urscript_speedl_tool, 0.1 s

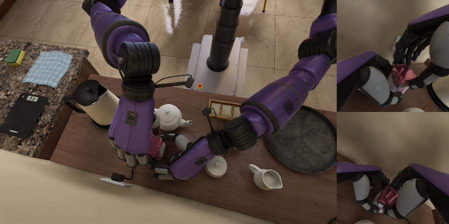R -136 645 142, 0 100 0, -33 0 -94, 75, tips 27 32 218, 36 133 220, 7 133 220, -22 126 213, -48 130 191. L -123 729 136, -73 57 38, 43 -4 90, 68, tips 27 -34 217, 42 -128 220, 11 -128 219, -18 -75 98, -39 -73 89. Camera 787, -10 92 38, 99 11 0

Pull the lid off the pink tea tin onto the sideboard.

speedl(in_tool([-0.003, 0.001, -0.060, 0.00, 0.00, 0.00]), a=5) # right
rq_move(163) # right
set_thumb([0.000, 0.000, 0.000]) # right
set_index([0.000, 0.000, 0.000]) # right
set_middle([0.000, 0.000, 0.000]) # right
set_ring([0.000, 0.000, 0.000]) # right
set_little([0.000, 0.000, 0.000]) # right
speedl(in_tool([0.000, 0.000, 0.000, 0.00, 0.00, 0.00]), a=5) # left
rq_move(175) # left
set_thumb([0.000, 0.000, 0.000]) # left
set_index([0.000, 0.000, 0.000]) # left
set_middle([0.000, 0.000, 0.000]) # left
set_ring([0.000, 0.000, 0.000]) # left
set_little([0.000, 0.000, 0.000]) # left
